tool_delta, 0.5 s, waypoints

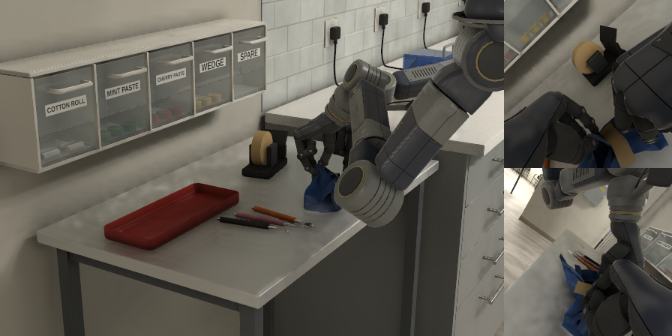R 204 534 1625, -24 90 -36, -52 -43 -74, 0, tips 21 45 80, 17 48 125, 6 43 74, -10 40 66, -22 38 60. L 134 523 1581, 0 100 0, 84 0 -54, 0, tips 17 -40 123, 24 -53 125, 4 -43 124, -10 -43 56, -22 -42 51. Base. Camera 1443, 0 31 95, 100 1 0

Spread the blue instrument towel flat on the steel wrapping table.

R499499537500500500500t501500500i500500500m500500500r500500500l500500500 L500500500t500489496i498506497m501505497r500500500l501500500 B500500500
